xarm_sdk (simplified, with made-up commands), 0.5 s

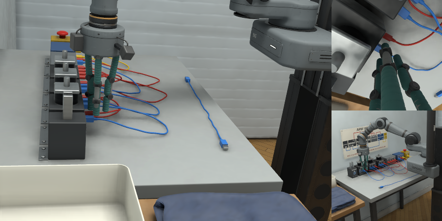R 643 210 75, 1 0 -100, -24 -97 0, 26. Base. Camera 751 1243 495, -24 -90 -37, -97 22 10
arm.set_servo_cartesian([643.1, 210.5, 75.2, -179.8, -0.6, -13.8])
arm.set_gripper_position(172)
base.move(0.0, 0.0, 0.0)

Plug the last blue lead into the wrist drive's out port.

arm.set_servo_cartesian([565.6, 144.4, 98.9, -179.8, -0.2, -28.5])
